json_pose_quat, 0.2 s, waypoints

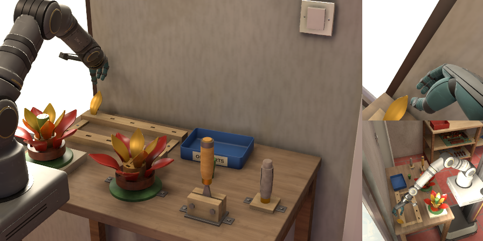R 671 154 939, 19 26 -95, 97 6 22, 18, tips 13 24 104, 18 54 105, 4 54 105. Base. Camera -706 -827 1592, 81 41 -43, 44 -90 -1
{"arm": {"position": [0.671, 0.154, 0.939], "rotation": [0.016, -0.664, -0.729, -0.163], "gripper": 0.018, "thumb": [0.013, 0.024, 0.104], "index": [0.018, 0.054, 0.105], "middle": [0.004, 0.054, 0.105]}, "base": [0.000, 0.000, 0.000]}

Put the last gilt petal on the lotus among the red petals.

{"arm": {"position": [0.688, 0.165, 0.887], "rotation": [-0.004, -0.682, -0.710, -0.173], "middle": [0.004, 0.055, 0.105]}, "base": [0.000, 0.001, 0.000]}
